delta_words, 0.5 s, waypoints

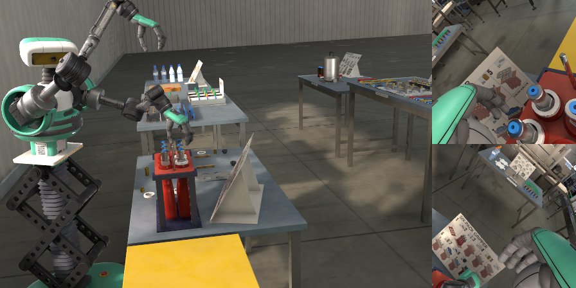R -257 106 1774, 6 100 0, 99 -6 14, 38, tips 15 20 124, 21 74 125, 4 73 125, -13 74 122, -28 76 109. L -177 484 1728, 0 100 0, -93 0 38, 58, tips 15 -10 125, 24 -83 126, 7 -83 125, -10 -40 65, -22 -39 58. Base. Camera 799, -2 28 96, 100 5 0

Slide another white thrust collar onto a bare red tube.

R away 1 close 1t500500500i500500500m500500500r500500500l500500500 L right 11 up 53 away 109 cw 2 open 1t500500500i500500500m500500500r500500501l500500502 B500500500
